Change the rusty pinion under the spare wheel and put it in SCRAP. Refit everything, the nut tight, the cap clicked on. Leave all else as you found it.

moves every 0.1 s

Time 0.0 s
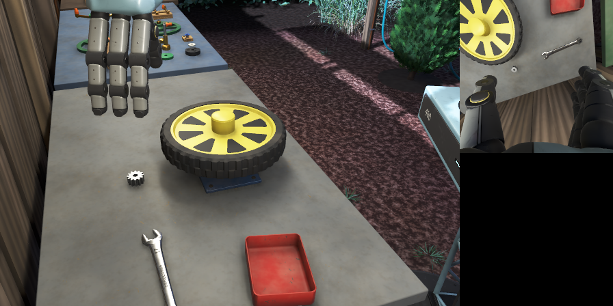C533 R462561403499600500489500401152t500408676i530590678m500590678r470590678e568456430

hold
Ri500503499r500503499
Ri500513494r500513494
Ri500521490r500521490
Ri500528482r500528482
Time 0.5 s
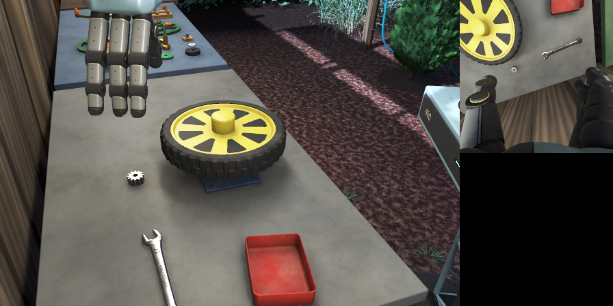C533 R462561403499600500489500401152t500408676i530606671m500590678r470606671e568456430

Ri500521485r500521485
Ri500512490r500512490
hold
Ri500508494r500508494
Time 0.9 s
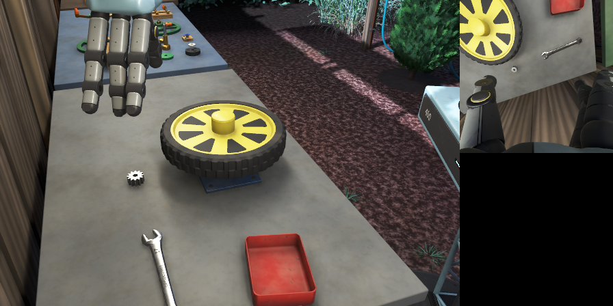C533 R462561403499600500489500401152t500407676i530618663m500590678r470618663e568456430

Ri500507494r500507494
R504502505500504500500t500504500m500497500
R509506513500510500500t500507500m500493500
R516511523500519500500t500510500m500490500
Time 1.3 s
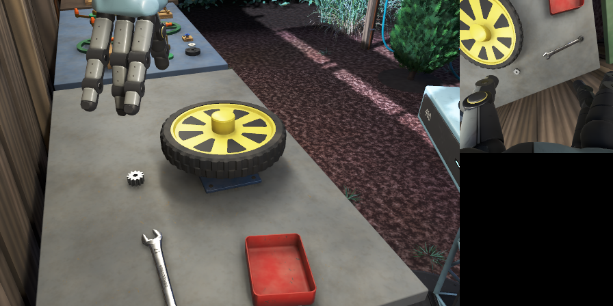C533 R464563406499600500480500402149t500412676i530625657m500585679r470625657e569455430

R522515531500527500500t500511500m500489500
R524516533500533500500t500510499m500489499
R524516533500536500500t500508499m500496499
R522516532500538500500t500506499m500497499
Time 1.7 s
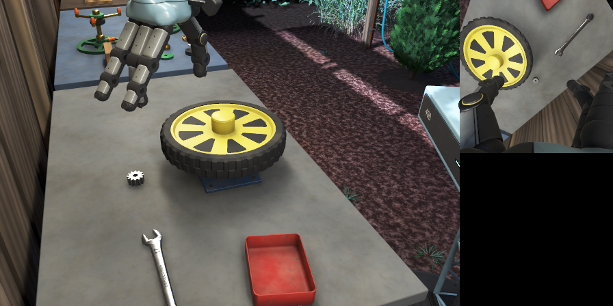C533 R474570419499600500437499422127t500424676i530625657m500574678r470625657e576451431

R522516531500538499500t500498501m500495501
R521514530500537499500t500507503i500497503m500479502r500497503
R521514529500537500500t500498500i500500499m500499500r500500499
R521515530501537500500t500503499i500500499r500500499
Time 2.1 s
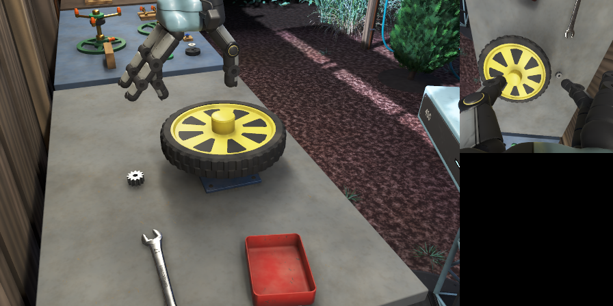C533 R482576431499600500406499465115t500426677i530623659m500564679r470623659e581449431

R523515531501537500500i500502498r500502498
R523516532500536499500
R524517533500535500500m500501500
R522515531500529500500
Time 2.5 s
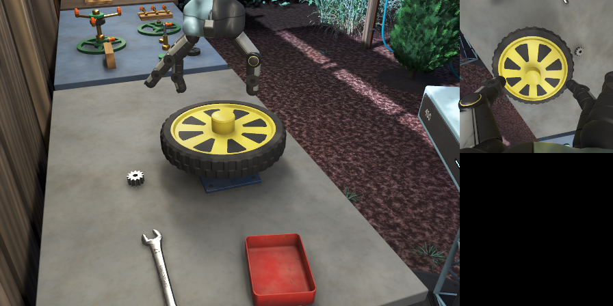C533 R492583444500600500401500515122t500427676i530625656m500572678r470625656e585448432

R519512525501521500500
R511507516501512499500
R505504507
R501501501500501500500
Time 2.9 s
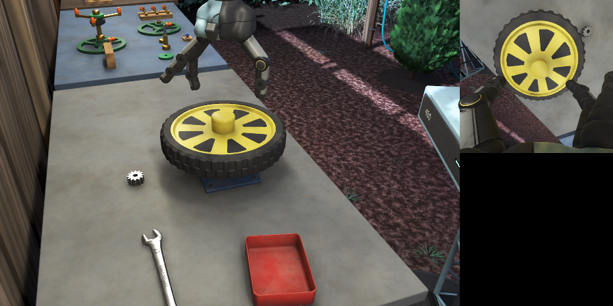C533 R496586450500600500405500530121t500427676i530625657m500571678r470625657e586447433

hold
hold
hold
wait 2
R496508497t500502500m500498500
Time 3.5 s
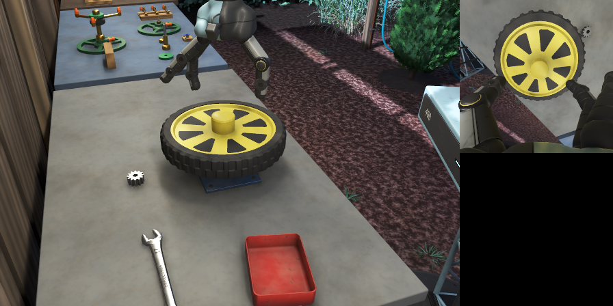C533 R496586450500600500405500530121t500427676i530625657m500571678r470625657e586447433

R493517494t500506500m500494500
R491524492t500509500m500491500
R493526493t500511500m500489500
R496526495m500489500
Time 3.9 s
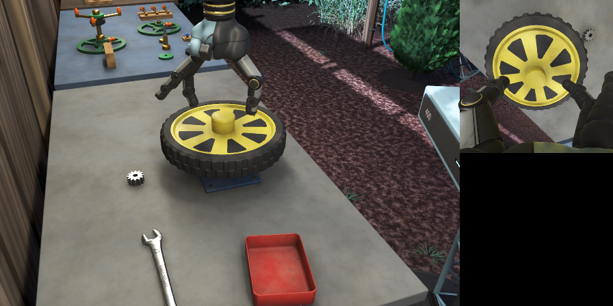C533 R493595447500600500405500530103t500435676i530625657m500562678r470625657e579450433

R498525498t500506500m500488500
R500519499t500505500m500488500
R500513500t500506500m500489499
R500506500t500508500m500495500
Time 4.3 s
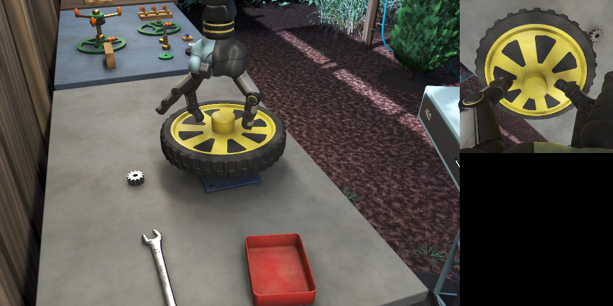C533 R493602446500600500405500530084t500441676i530625657m500548678r470625657e574453433

Rt500509500m500496499
Rt500509500
Rt500499500m500494499
R500500500t500507499i500495504m500483497r500495504
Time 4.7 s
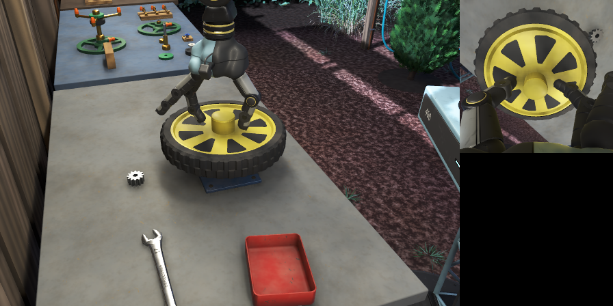C533 R493603446500600500405500530073t500448676i530625657m500544677r470625657e573453433

Rt500502500i500500501m500500499r500500501
Rm500499500
Rt500510499i500497502m500493499r500497502
Rt500502499i500501499m500505501r500501499
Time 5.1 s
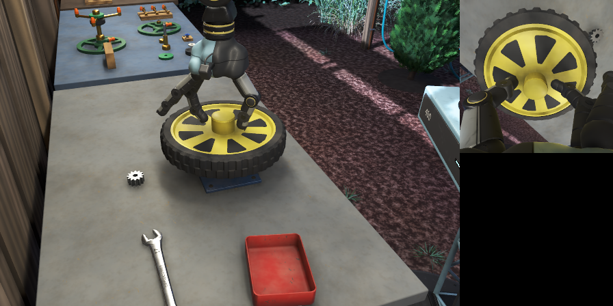C533 R493603446500600500405500530060t500453676i530622659m500537676r470622659e573453433

hold
hold
R498499503i500502499r500502499
R496498506
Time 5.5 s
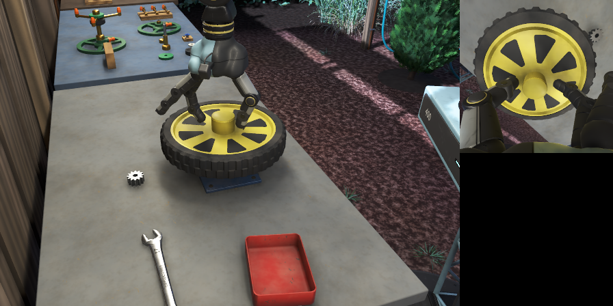C533 R492602447500600500405500530069t500453675i530625657m500545677r470625657e573453433

R496499505
hold
R500500500
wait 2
Rt500503495m500497495
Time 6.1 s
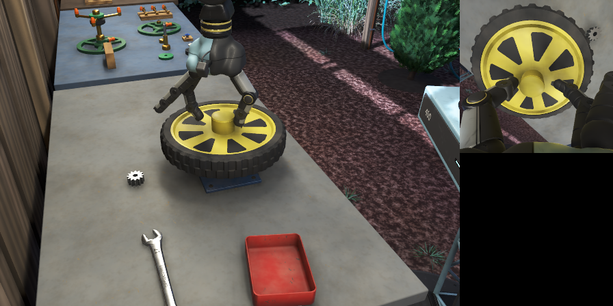C533 R491602448500600500405500530069t500453675i530625657m500545677r470625657e573453434

Rt500504493m500496493
Rt500504493m500496493
Rt500502497m500496493
Rt500498502m500496492
